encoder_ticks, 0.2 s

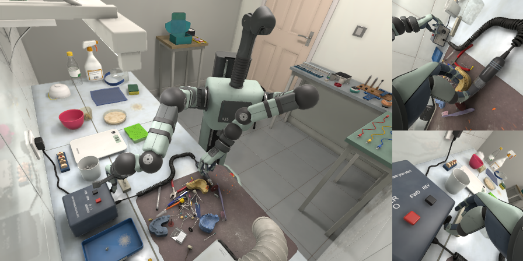R joints 123 15 -8 64 70 -56 76, 467 -503 71, 12 -12 -99, -86 -51 -5, 24, tips 12 14 104, 12 64 105, 6 37 62, -8 34 55. L joints 128 -2 69 113 38 7 -40, 380 -138 59, 14 7 -99, -41 91 0, 30, tips 13 -18 105, 20 -61 105, 5 -60 105, -8 -34 56. Torso joints 576. Base. Camera 942 -295 728, -77 12 -62, 6 99 11
3449,2219,1957,2777,2843,1409,2908,24,12,14,104,12,64,105,6,37,62,-8,34,55,3503,2028,2833,3330,2478,2132,1589,30,13,-18,105,20,-61,105,5,-60,105,-8,-34,56,576,0,0,2048

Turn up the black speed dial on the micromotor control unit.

3313,2116,1789,2661,2850,1246,2830,24,12,14,104,13,65,105,6,37,62,-8,34,55,3503,2027,2834,3329,2478,2132,1590,30,13,-18,105,20,-60,105,5,-60,105,-8,-33,56,576,0,0,2048
